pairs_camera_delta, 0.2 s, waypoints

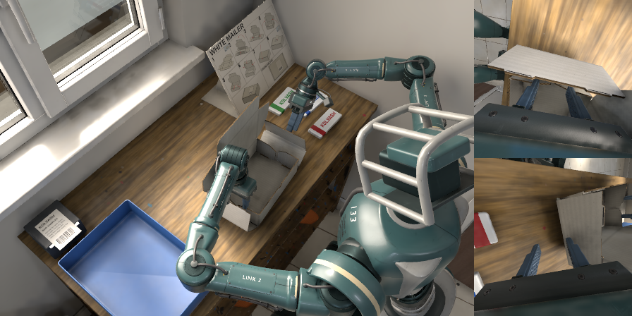R 185 -99 1443, -32 87 39, -45 22 -87, 50. L -2 125 1274, 2 60 80, -84 -42 34, 53. Base. Camera 1185, 0 -59 -81

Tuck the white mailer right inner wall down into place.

R: position x=-15 y=+17 z=-13 rotation rx=-3.7 ry=-2.1 rz=+1.6 | L: position x=+1 y=+5 z=+6 rotation rx=-0.3 ry=+0.3 rz=-0.2 grip=+1 | base forward=+0 left=+0 turn_left=+0.0
